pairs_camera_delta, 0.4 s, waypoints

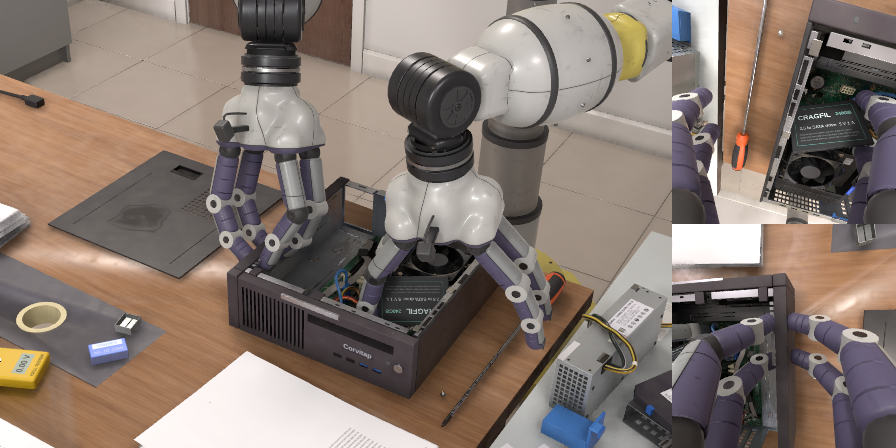R -98 36 1488, -3 98 20, -84 -13 52, 10, tips 29 -20 234, 29 16 232, -29 20 233, -29 -7 232. L 162 121 1413, 14 82 56, -94 -7 33, 202, tips 29 115 235, 29 -115 234, -29 -116 235, -29 116 235. Camera 930, 2 -84 -55

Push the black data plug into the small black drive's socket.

R: position x=+1 y=-2 z=-2 rotation rx=-0.7 ry=+0.7 rz=-0.5 grip=-10 thumb thumb_x=+1 thumb_y=+30 thumb_z=-15 index index_x=+0 index_y=-36 index_z=-20 middle middle_x=+0 middle_y=-37 middle_z=-19 ring ring_x=+0 ring_y=+34 ring_z=-21 | L: position x=-5 y=+1 z=+3 rotation rx=+0.6 ry=-0.5 rz=+0.9 grip=-1 thumb thumb_x=+0 thumb_y=+0 thumb_z=+0 index index_x=+0 index_y=+0 index_z=+0 middle middle_x=+0 middle_y=+0 middle_z=+0 ring ring_x=+0 ring_y=+1 ring_z=+0
